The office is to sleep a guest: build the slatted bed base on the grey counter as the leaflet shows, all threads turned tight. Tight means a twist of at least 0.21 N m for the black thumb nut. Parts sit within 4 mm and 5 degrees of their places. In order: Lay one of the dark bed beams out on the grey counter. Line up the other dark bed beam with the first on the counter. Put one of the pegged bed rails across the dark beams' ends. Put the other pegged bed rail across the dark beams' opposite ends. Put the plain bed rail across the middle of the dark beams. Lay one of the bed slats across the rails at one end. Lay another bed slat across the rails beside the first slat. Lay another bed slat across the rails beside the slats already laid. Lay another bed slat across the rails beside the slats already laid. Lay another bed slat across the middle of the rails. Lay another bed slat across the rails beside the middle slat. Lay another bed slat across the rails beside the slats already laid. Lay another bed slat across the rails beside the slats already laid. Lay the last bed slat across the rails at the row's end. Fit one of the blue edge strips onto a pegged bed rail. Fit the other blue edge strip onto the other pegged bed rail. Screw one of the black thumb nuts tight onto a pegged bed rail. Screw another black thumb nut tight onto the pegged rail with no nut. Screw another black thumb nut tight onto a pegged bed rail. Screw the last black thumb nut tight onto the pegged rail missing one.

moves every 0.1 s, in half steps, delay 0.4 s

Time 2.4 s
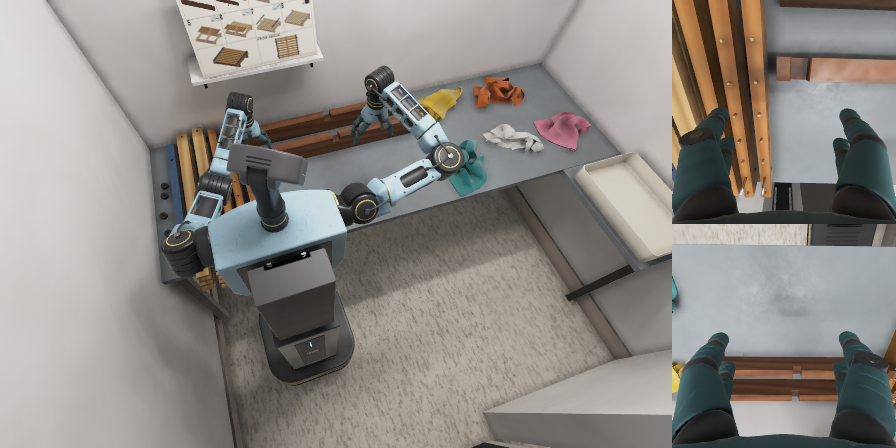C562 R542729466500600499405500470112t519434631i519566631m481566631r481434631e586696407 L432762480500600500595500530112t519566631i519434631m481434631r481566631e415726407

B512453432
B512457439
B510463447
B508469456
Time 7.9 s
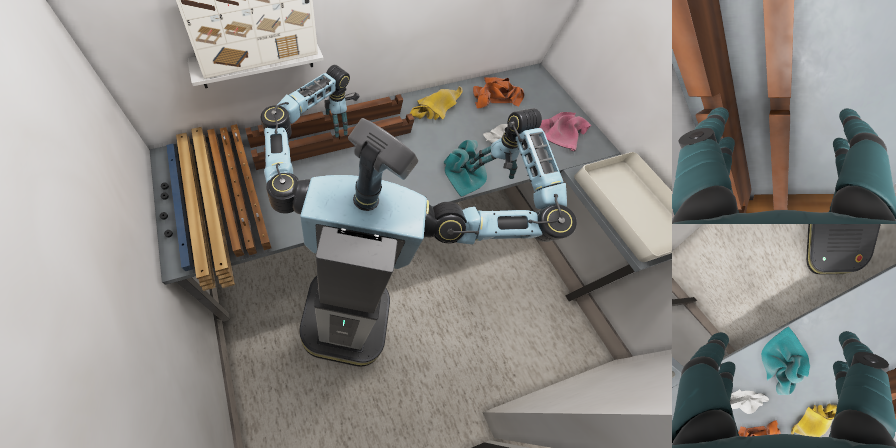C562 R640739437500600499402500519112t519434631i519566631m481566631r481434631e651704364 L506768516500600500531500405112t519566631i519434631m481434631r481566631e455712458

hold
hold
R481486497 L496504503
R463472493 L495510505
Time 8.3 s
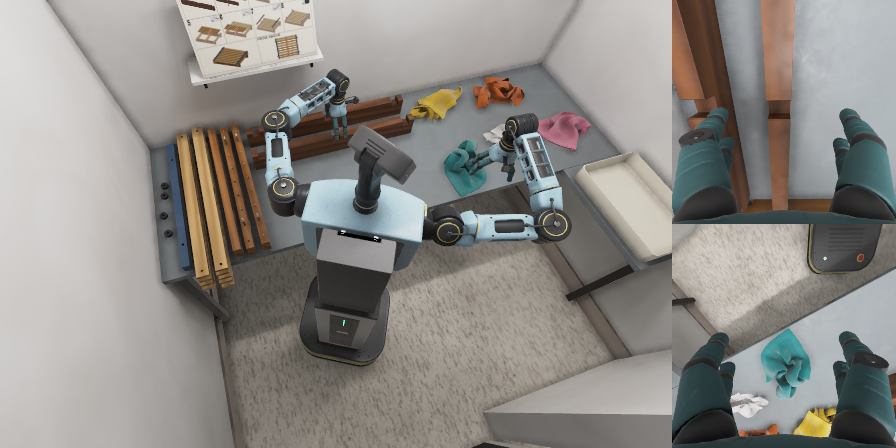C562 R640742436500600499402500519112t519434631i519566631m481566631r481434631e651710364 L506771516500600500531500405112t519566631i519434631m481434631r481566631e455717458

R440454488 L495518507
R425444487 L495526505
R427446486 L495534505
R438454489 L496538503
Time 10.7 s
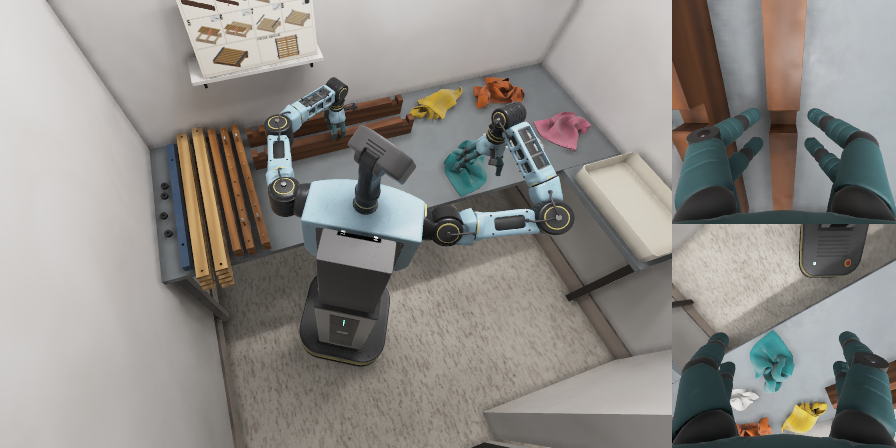C562 R625730434500600499402500519112t519434631i519566631m481566631r481434631e650703367 L505781518500600500531500405046t519531631i519469631m481469631r481531631e456721458

L496538499
R498498498 L496542499
L498544498
L498546498
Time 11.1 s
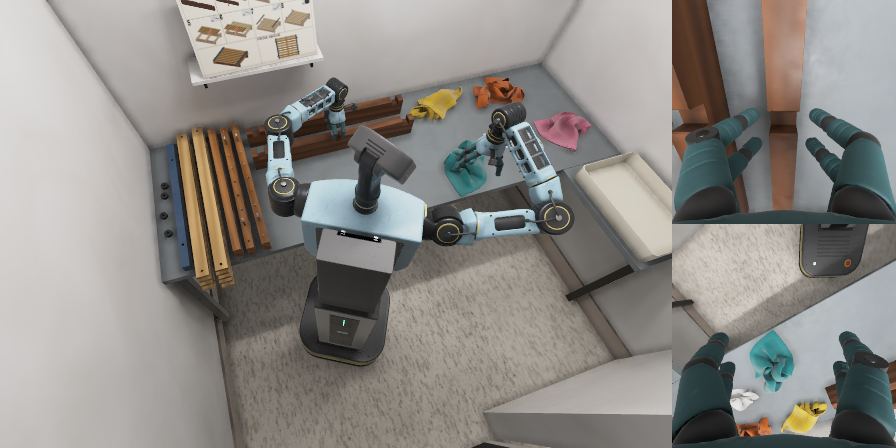C562 R625730434500600499402500519112t519434631i519566631m481566631r481434631e650703367 L505782518500600500531500405051t519534631i519467631m481467631r481533631e456721458

L500544498
L498540498
L498526498
hold
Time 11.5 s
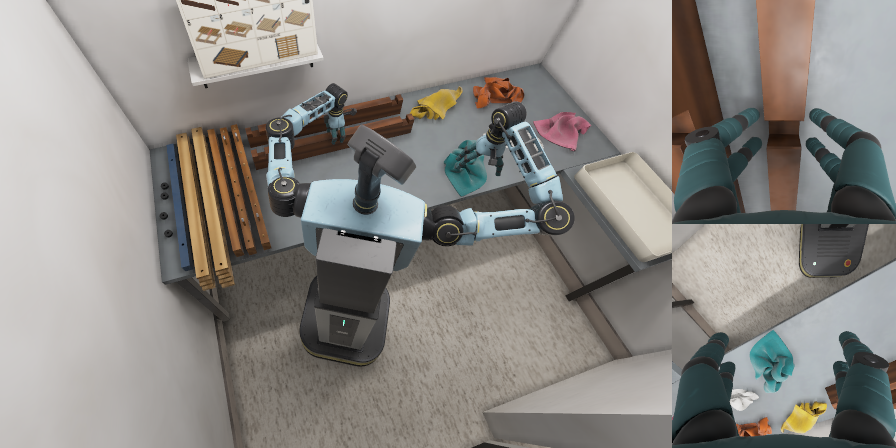C562 R625730434500600499402500519112t519434631i519566631m481566631r481434631e650703367 L505789518500600500531500405051t519534631i519467631m481467631r481533631e457724458

hold
Lt500494500i500506500m500506500r500494500
Lt500488500i500512500m500512500r500488500
Lt500491500i500508500m500508500r500492500
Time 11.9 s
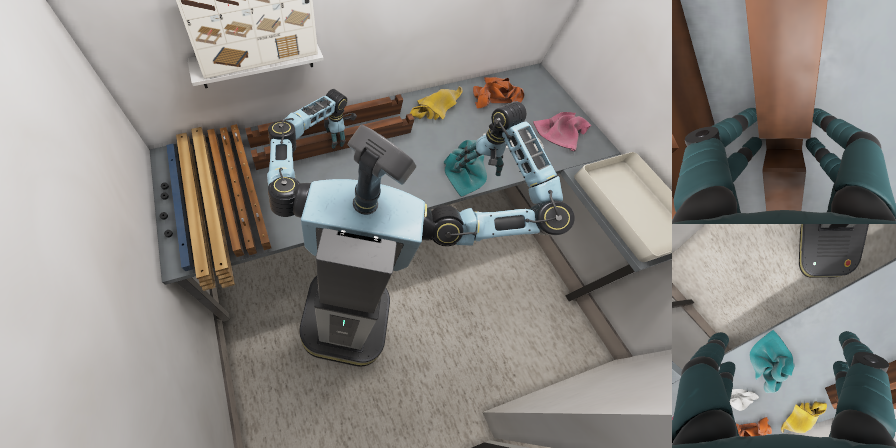C562 R625730434500600499402500519112t519434631i519566631m481566631r481434631e650703367 L505795518500600500531500405051t519534631i519467631m481467631r481533631e458728458

Lt500492498i500513497m500512497r500488497
Lt500483494i500526490m500526490r500474490
Lt500474489i500539480m500539480r500461480
Lt500474488i500540479m500539479r500460479
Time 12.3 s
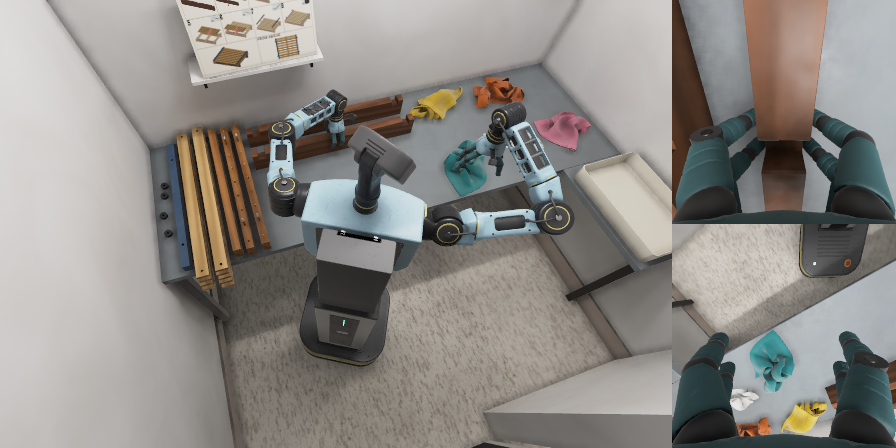C562 R625730434500600499402500519112t519434631i519566631m481566631r481434631e650703367 L505795518500600500531500405037t519526631i519473631m481473631r481527631e458728458

Lt500474489i500539479
Lm500538480r500462480
Lt500475490i500538480
Lt500476490
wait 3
L507484479
L516470457e471482498
L528452425
R499498494502500500500 L537436404
L542422385
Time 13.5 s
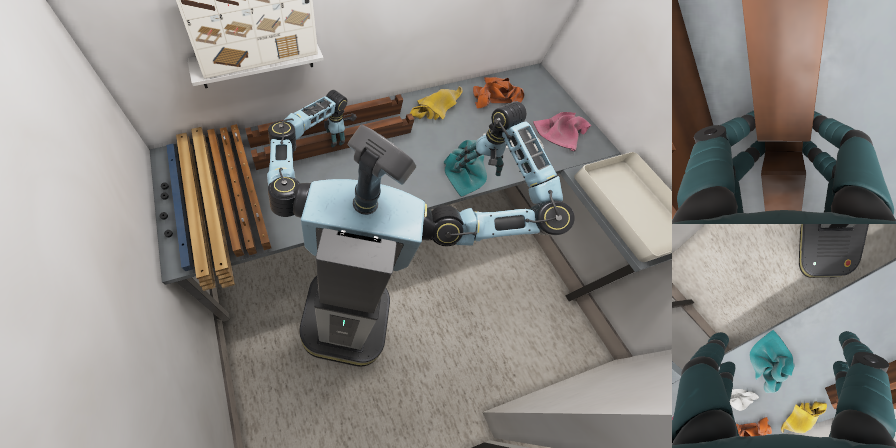C562 R625730434500600499402500519112t519434631i519566631m481566631r481434631e650703367 L505795518500600500531500405031t519524630i519476630m481476630r481524630e458728458

R499498494 L547426378500498500500
L550440373
L552460371e492486499
L552476369e504496501
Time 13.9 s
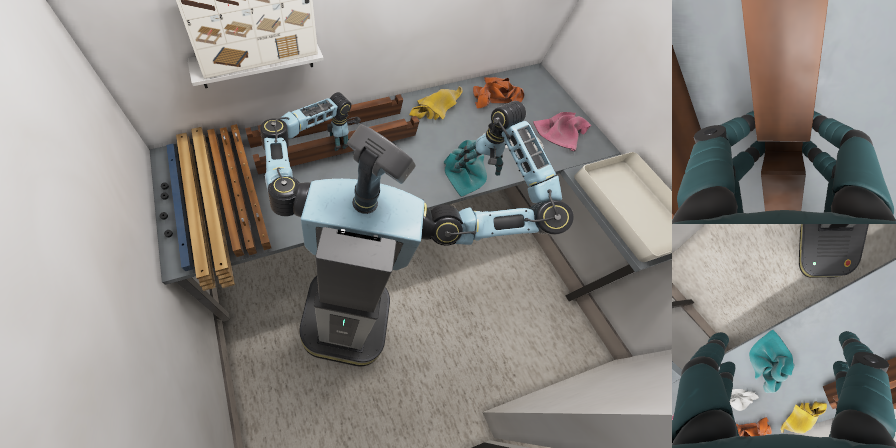C562 R625730434500600499402500519112t519434631i519566631m481566631r481434631e650704367 L509790507500600501531501405031t519524630i519476630m481476630r481524630e452725457

L552484369e515500504
L552488367e521504505
L554490367e529500508
L554492367498502498500e544500510
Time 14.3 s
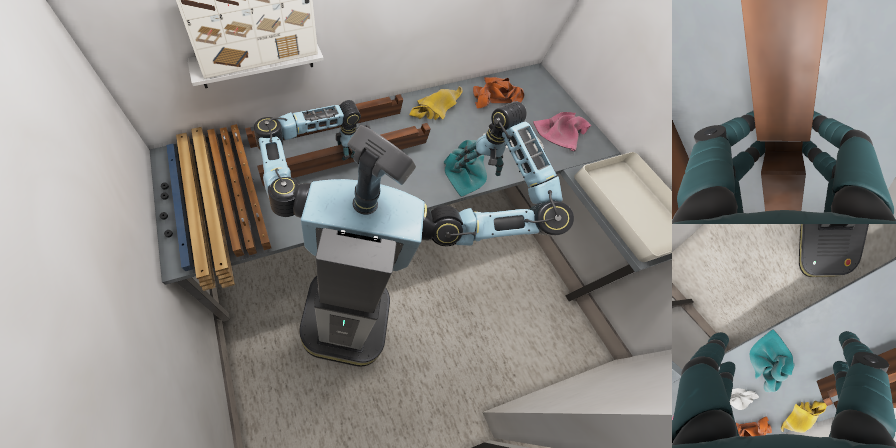C562 R625730434500600500402500519112t519434631i519566631m481566631r481434631e650704367 L518782487500600501532501405031t519524630i519476630m481476630r481524630e448723456

L554496367e550506509
R497498496 L552506369e560516508
L552516369e570518506
L548528374500500500500e575524503
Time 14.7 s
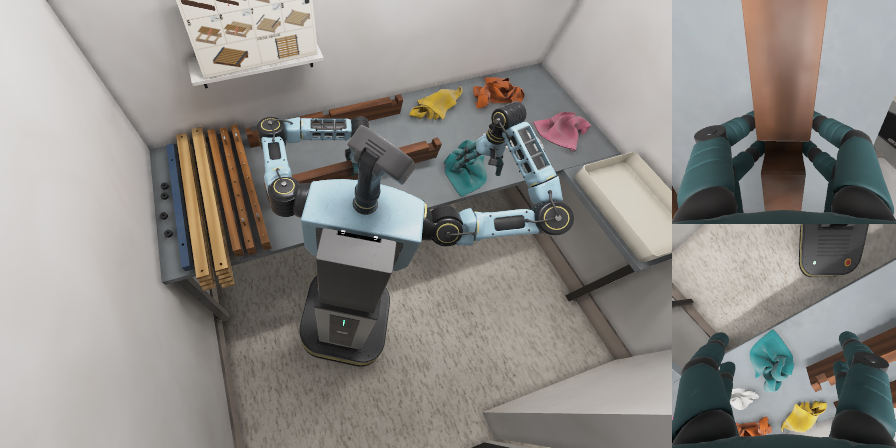C562 R625730434500600500402500519112t519434631i519566631m481566631r481434631e650704367 L527782466500600501532501405031t519524630i519476630m481476630r481524630e450723457

L545532380e579528499
L538530400e570526496
L529524421e556524494
L517520451e534516495
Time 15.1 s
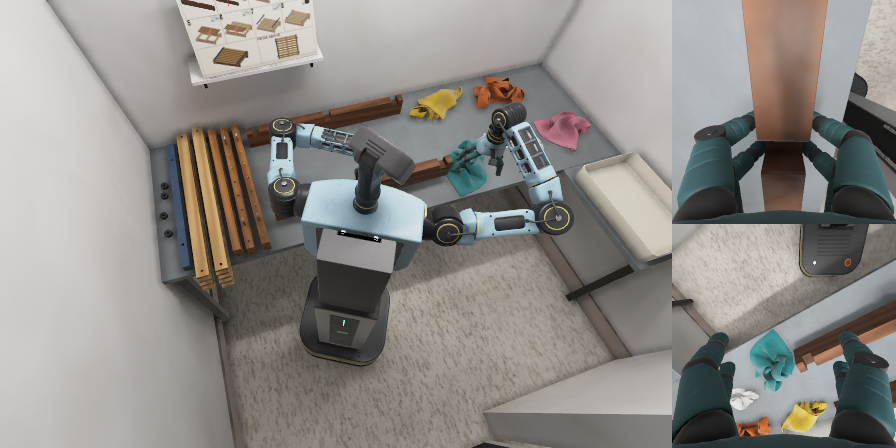C562 R625730434500600500402500519112t519434631i519566631m481566631r481434631e650704367 L536784446500600501531501405031t519523630i519476630m481476630r481524630e459725458

L506516475e516514496
L501510490e508508497
L497504496e500502500
Le500498500
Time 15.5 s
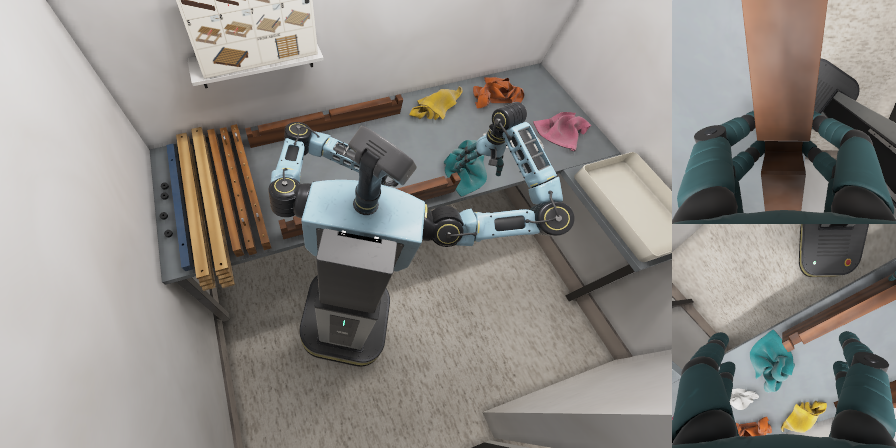C562 R625730434500600500402500519112t519434631i519566631m481566631r481434631e650704367 L542790431499600501531501405031t519524630i519476630m481476630r481524630e471729458

hold
hold
L498492498
hold
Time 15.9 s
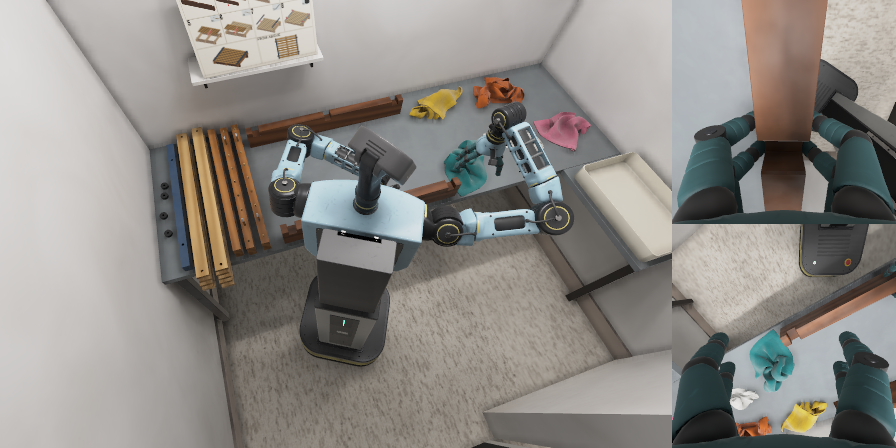C562 R625730434500600500402500519112t519434631i519566631m481566631r481434631e650704367 L543793428499600501531501405031t519524630i519476630m481476630r481524630e473731457

hold
L498492498
hold
L498494498
L498496498
L498500498
L498510498t500482494i500530487m500530487r500471487
L498508498t500494498i500511497m500511497r500489497
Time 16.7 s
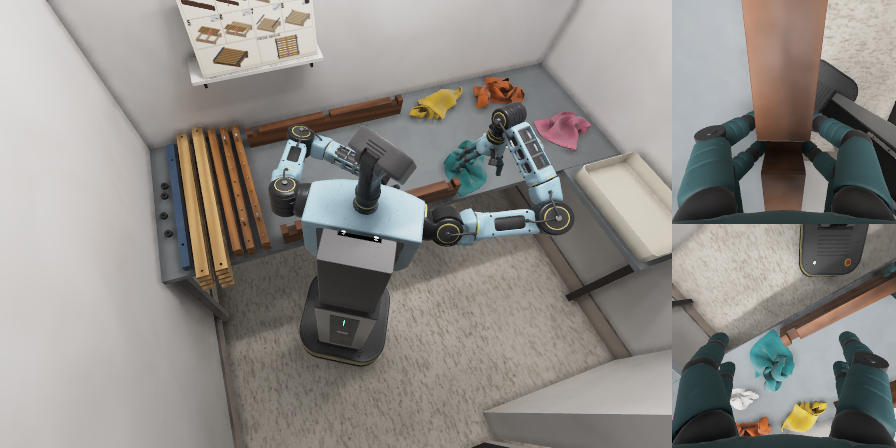C562 R625730434500600500402500519112t519434631i519566631m481566631r481434631e650704367 L543794428500600500531501405031t519524630i519476630m481476630r481524630e473731457

Lt500501500i500499500m500499500r500501500
Lt500503500i500497500m500497500r500503500
Lt500504500i500495500m500495500r500505500
Lt500507500i500493500m500493500r500507500
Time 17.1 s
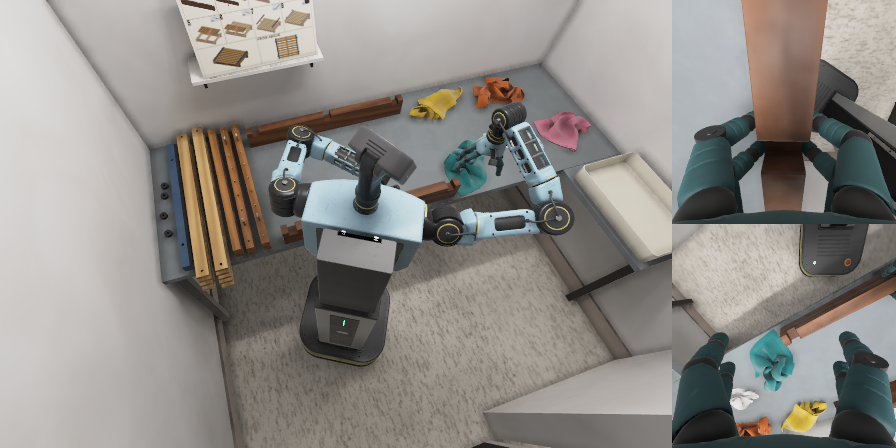C562 R625730434500600500402500519112t519434631i519566631m481566631r481434631e650703367 L543795428500600500531500405032t519524630i519476630m481476630r481524630e473732457

Lt500506500
Lt500504501
hold
L498500498r500501501
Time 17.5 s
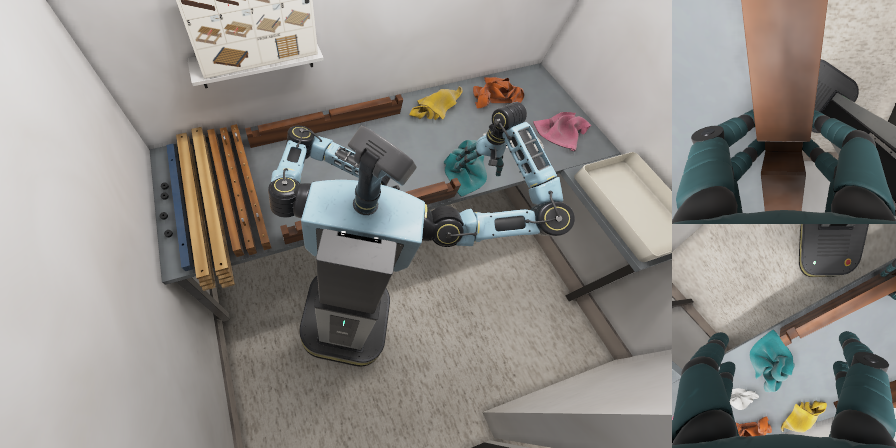C562 R625730434500600500402500519112t519434631i519566631m481566631r481434631e650703367 L543796428500600501531501405038t519527630i519473631m481473631r481527630e473732457

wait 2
L498470498
L498440498
L498416498
L494408501e497456508
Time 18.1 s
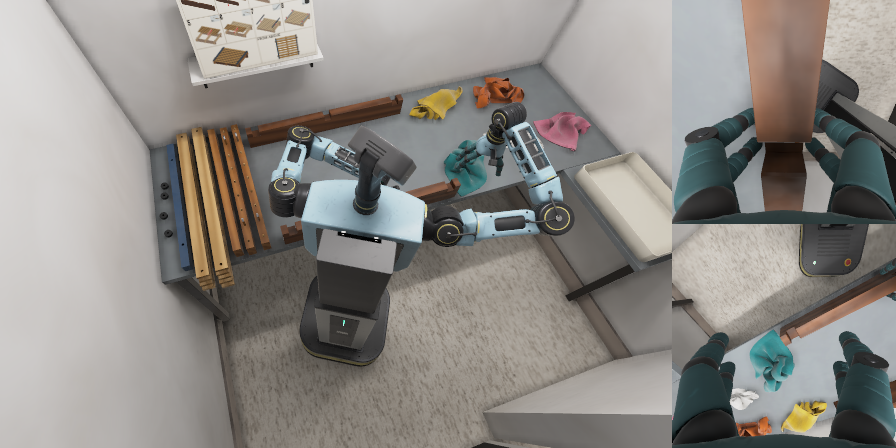C562 R625730434500600500402500519112t519434631i519566631m481566631r481434631e650703367 L543796428500600501531501405050t519533631i519467631m481467631r481533631e473732457

L480414517e477454509
L463426538500498500500t500501500i500499501m500499501r500501500
L436446564
L415464585i500499500
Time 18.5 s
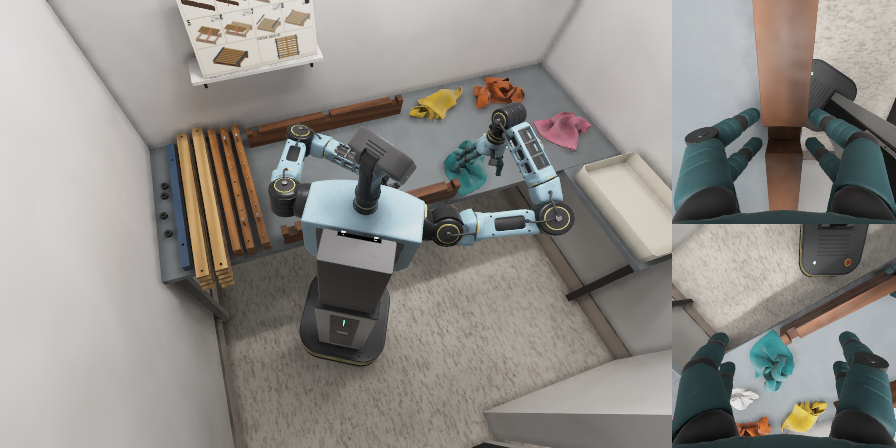C562 R625730434500600500402500519112t519434631i519566631m481566631r481434631e650703367 L543789428500600501531501405050t519533631i519467631m481467631r481533631e472730458

L401482599500496500500
L396496606
L394504608500496502500
L394510608500496502500
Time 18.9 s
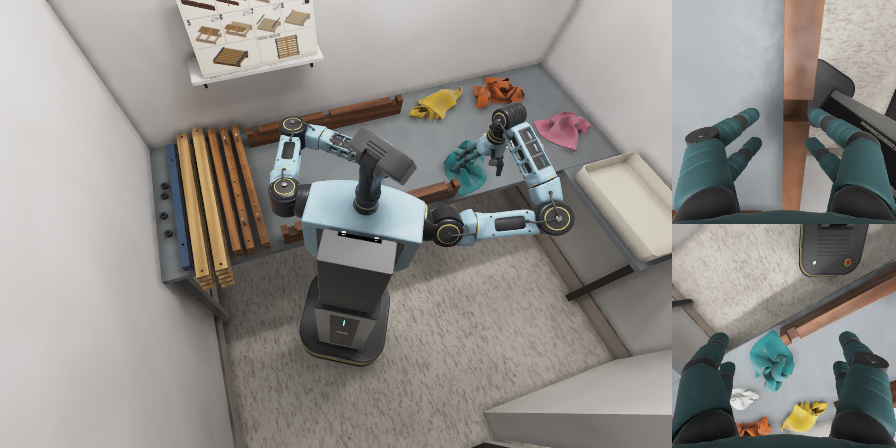C562 R625730434500600500402500519112t519434631i519566631m481566631r481434631e650704367 L540777432500600501532501405051t519533631i519466631m481467631r481533631e466723459

L394512608500496502500
L394512608500496502500
L392512608502496502500e428492460
L392512608502496500500e442492464
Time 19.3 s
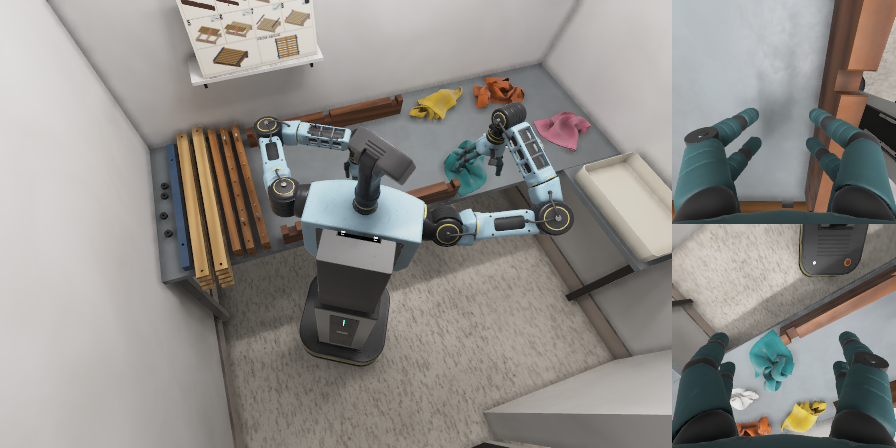C562 R625730434500600500402500519112t519434631i519566631m481566631r481434631e650704367 L522774450501600500533500406052t519534631i519466631m481466631r481534631e446722456

L394514608502496500500e451496467
L394512608502496500500e464500473
L394512608502496502500e475496481
L394514608500494502500
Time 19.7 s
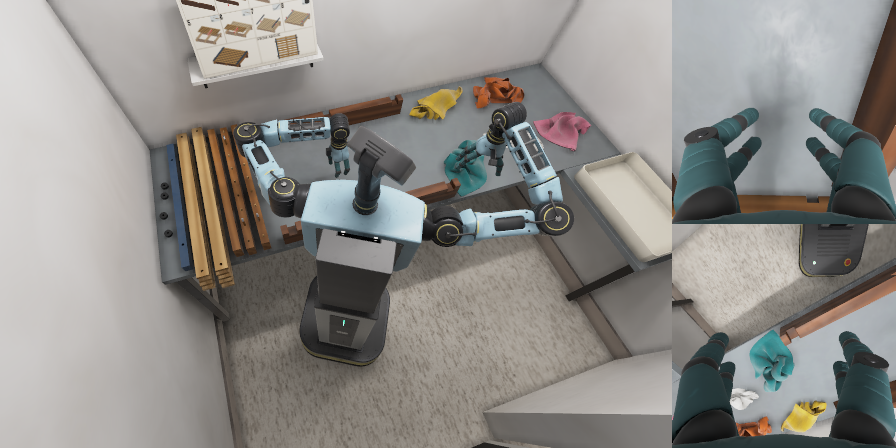C562 R625730434500600500402500519112t519434631i519566631m481566631r481434631e650704367 L508776465500600499535499406052t519534631i519466631m481466631r481534631e431722449

L396514608
L402512603
L414510589502496502500
L431508571
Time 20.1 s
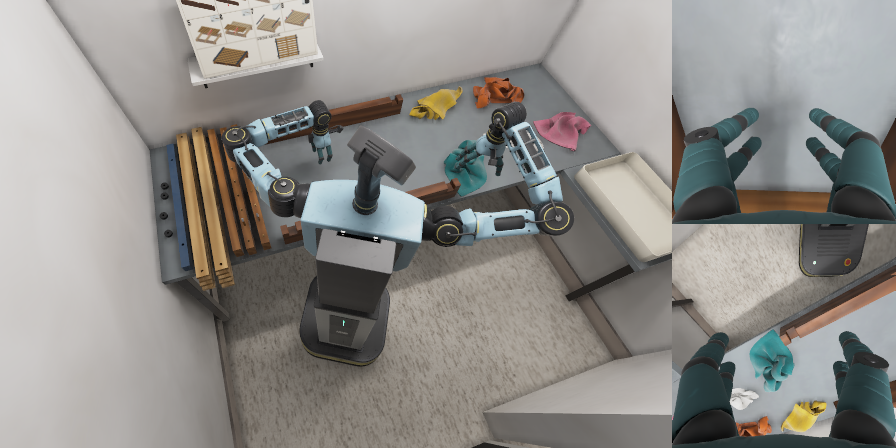C562 R625730434500600500402500519112t519434631i519566631m481566631r481434631e650704367 L489778485501600500538499407052t519534631i519466631m481466631r481534631e424721444

L458506542
L479504521
hold
hold
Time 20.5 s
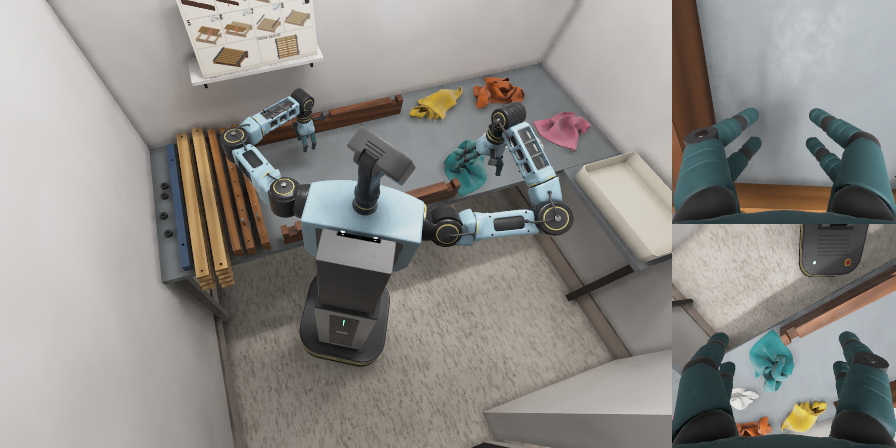C562 R625730434500600500402500519112t519434631i519566631m481566631r481434631e650704367 L474780500501600499539499408052t519534631i519466631m481466631r481534631e423721443

hold
hold
hold
L502498498
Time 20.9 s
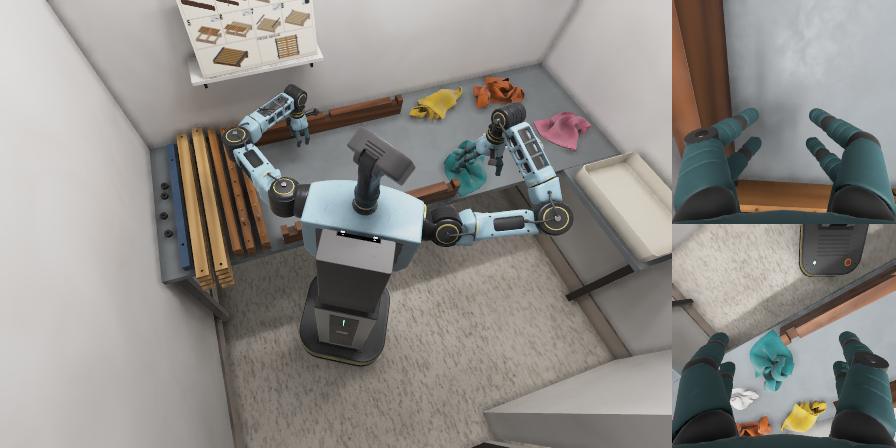C562 R625730434500600500402500519112t519434631i519566631m481566631r481434631e650704367 L467781508500600500541500409052t519534631i519466631m481466631r481534631e424721444

hold
L502498500
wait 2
L500500498
hold
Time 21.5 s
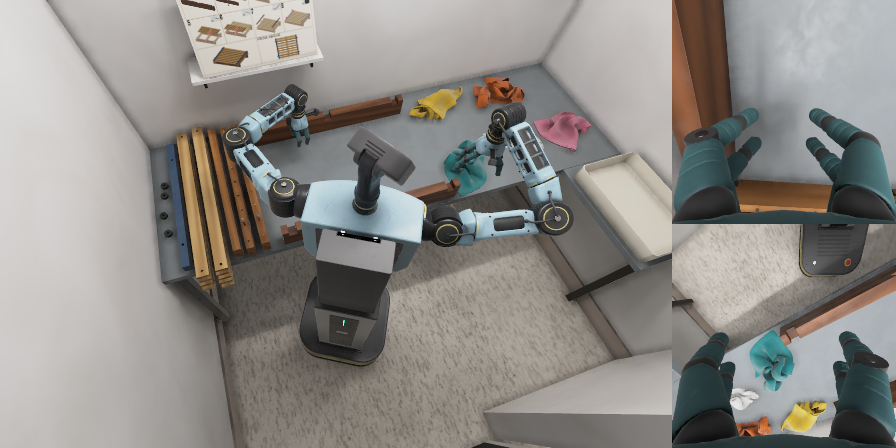C562 R625730434500600500402500519112t519434631i519566631m481566631r481434631e650704367 L467781508500600500541500409052t519534631i519466631m481466631r481534631e424722444

B501499499
B506494496
B516484489
L504500499500500500500 B527472482
L510500503 B535463476
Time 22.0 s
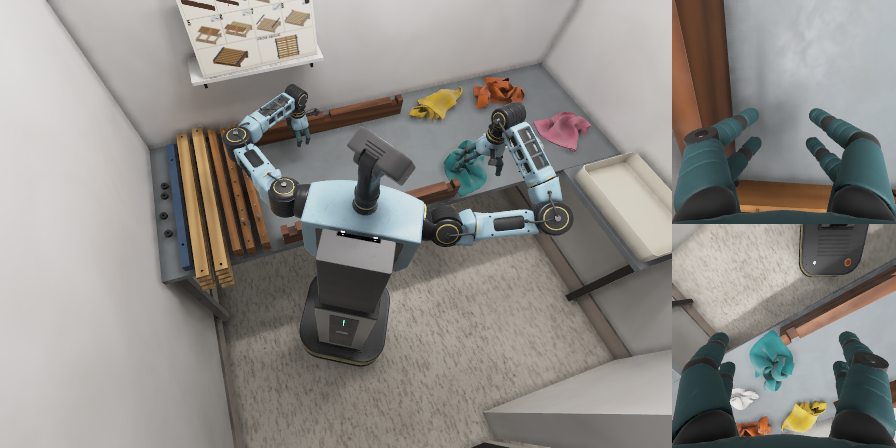C562 R625730434500600500402500519112t519434631i519566631m481566631r481434631e650704367 L468781508500600500541500409052t519534631i519466631m481466631r481534631e425722444

B539459473
B538459473
B533464476
B525473482
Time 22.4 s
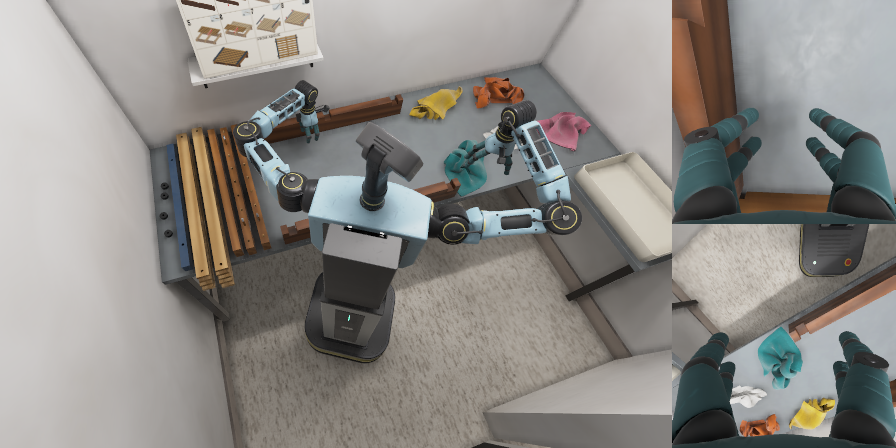C562 R635729435501600500403501523112t519434631i519566631m481566631r481434631e657704369 L481781515500600500537500407052t519534631i519466631m481466631r481534631e434722452

B514485490
hold
hold
hold
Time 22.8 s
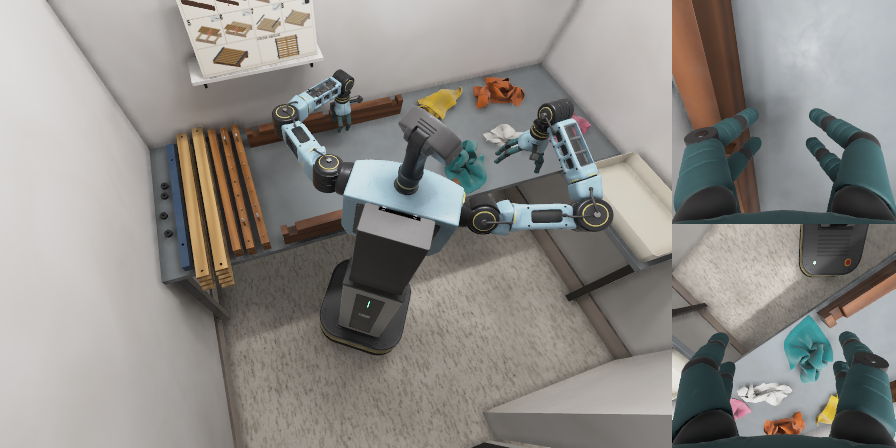C562 R662731439499600500405500530112t519434631i519566631m481566631r481434631e677704370 L514781530499600500530500405052t519534631i519466631m481466631r481534631e460722470

hold
hold
hold
L500498498
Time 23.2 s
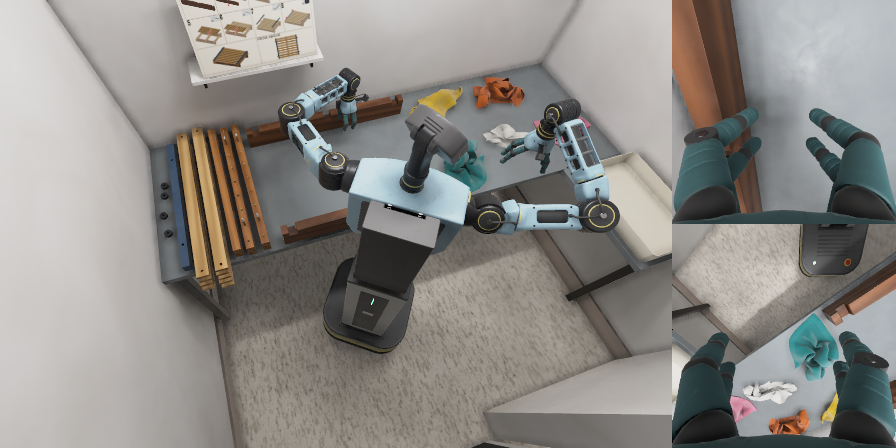C562 R663730438500600500405500531112t519434631i519566631m481566631r481434631e682704370 L516781531500600500529500404052t519534631i519466631m481466631r481534631e466722473

hold
hold
hold
hold
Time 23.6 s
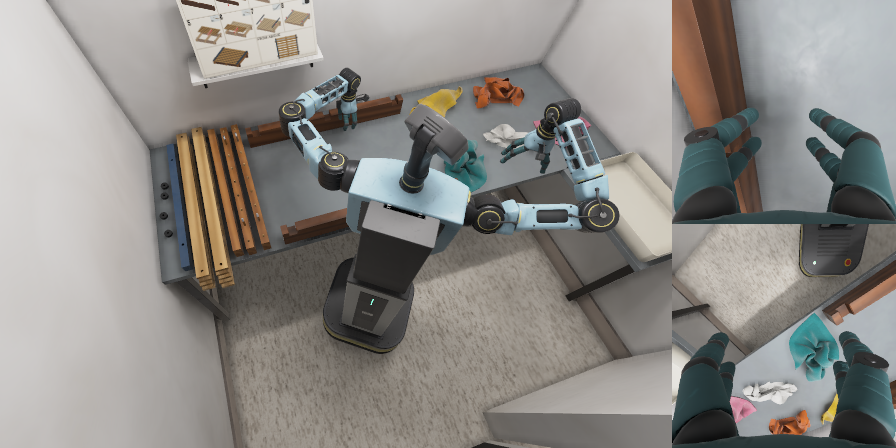C562 R665730439500600500405500531112t519434631i519566631m481566631r481434631e681704370 L517781531500600500529500404052t519534631i519466631m481466631r481534631e467722474

L502492512
L502484526
L496476543500498500500
L485476553
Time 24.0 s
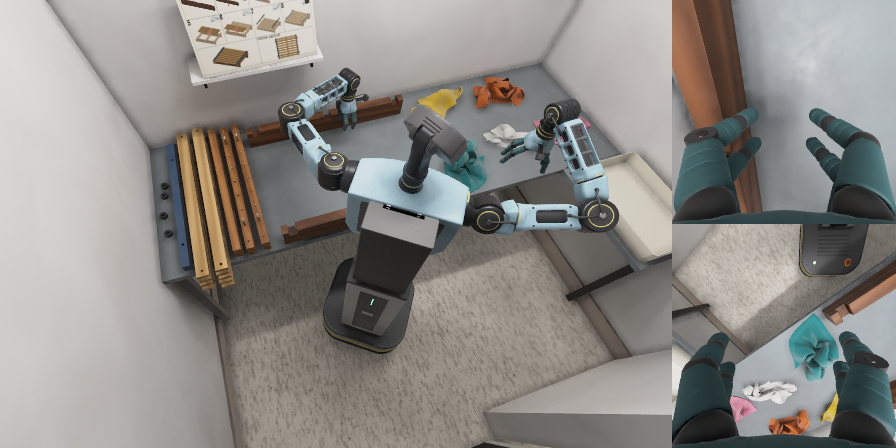C562 R664730439500600500405500531112t519434631i519566631m481566631r481434631e682704370 L517781531500600500529500404052t519534631i519466631m481466631r481534631e467722474

L458484557
L431496554
L410508547502498500500
L403516540
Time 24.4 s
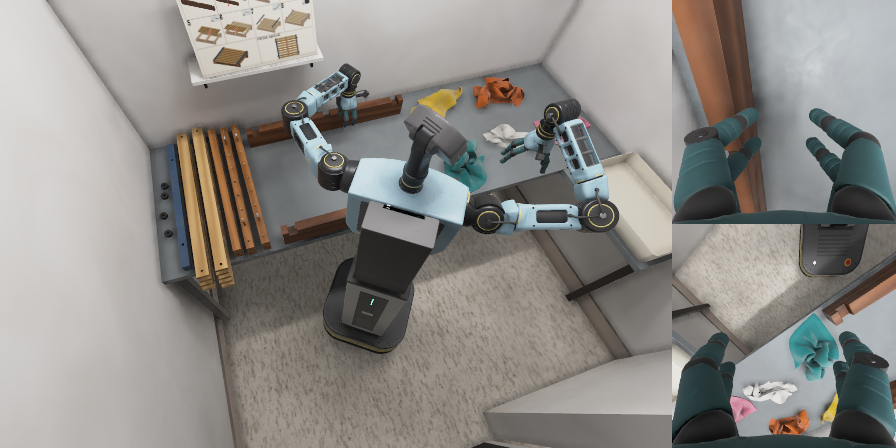C562 R664730439500600500405500531112t519434631i519566631m481566631r481434631e682704370 L517779536500600500530500404052t519534631i519466631m481466631r481534631e469721475

L412516531
L430514522
L455510513
hold
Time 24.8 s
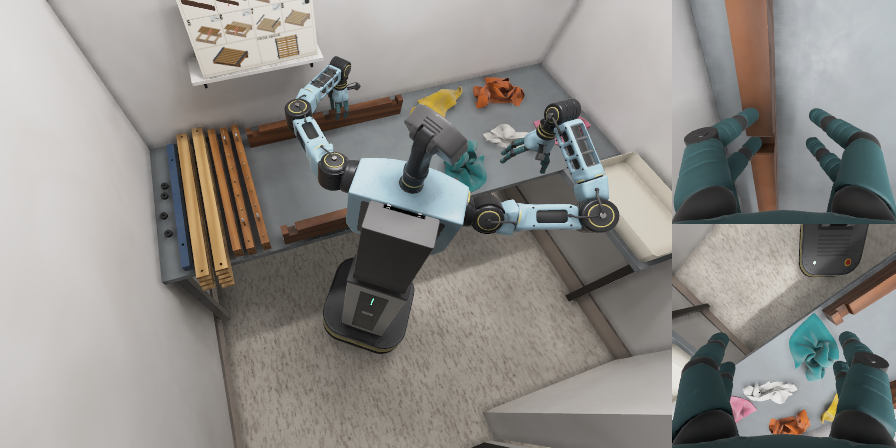C562 R664730439500600500405500531112t519434631i519566631m481566631r481434631e682704370 L507778545500600499530499405052t519534631i519466631m481466631r481534631e472721476

hold
hold
hold
L499512496
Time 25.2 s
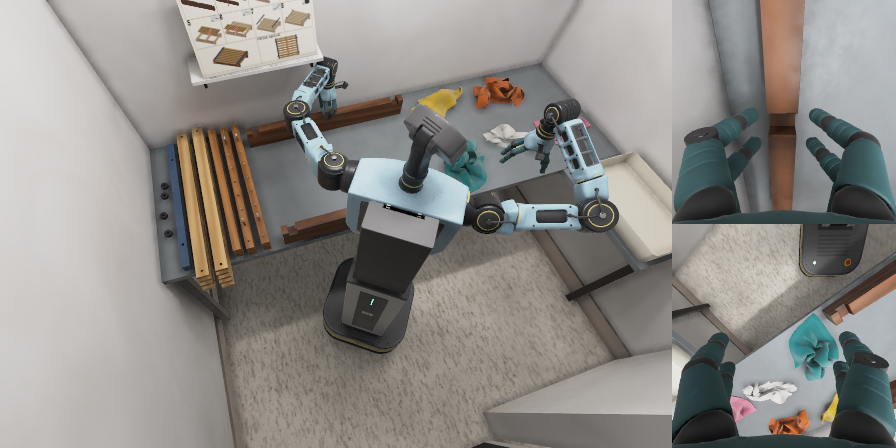C562 R664730439500600500405500531112t519434631i519566631m481566631r481434631e682704370 L496781549500600500531500405052t519534631i519466631m481466631r481534631e471722476

L497524496
L497536496
L498542498
L500546498
L500544498e511510505
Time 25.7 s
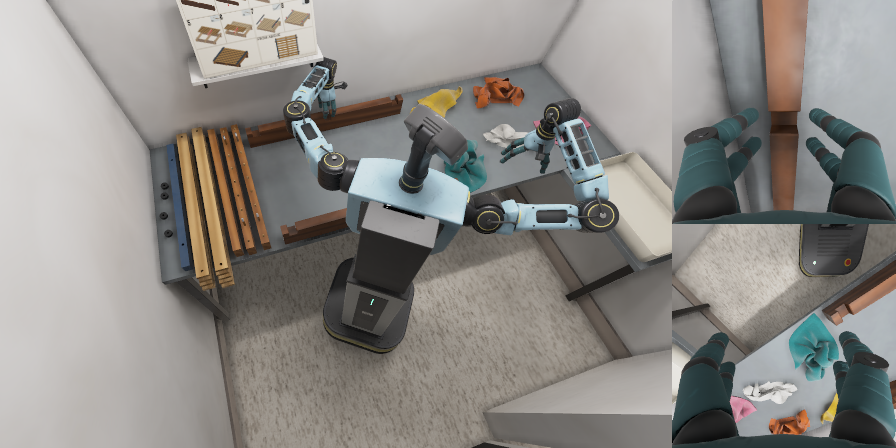C562 R664730439500600500405500531112t519434631i519566631m481566631r481434631e682704370 L495781549500600500531500405052t519534631i519466631m481466631r481534631e471722476

L500544498
L498538498
L499526496
hold
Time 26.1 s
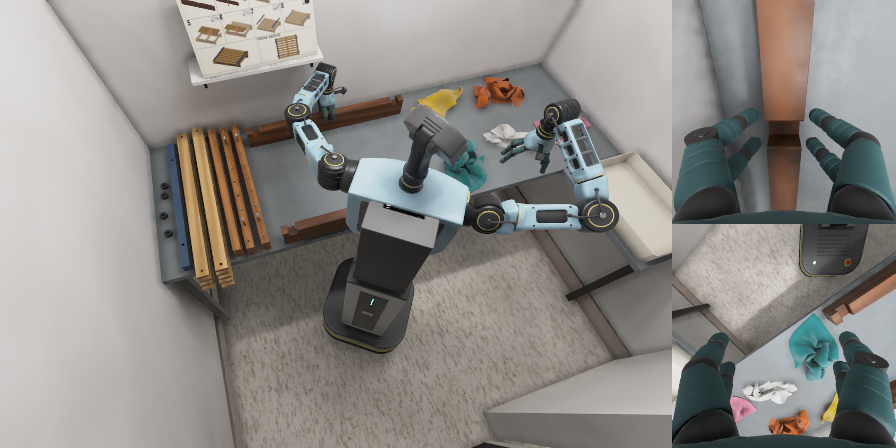C562 R664730439500600500405500531112t519434631i519566631m481566631r481434631e682704370 L495789549500600500531500405052t519534631i519466631m481466631r481534631e472725476

L500504498
Lt500494500i500506500m500506500r500494500
Lt500488500i500512500m500512500r500488500
Li500512500
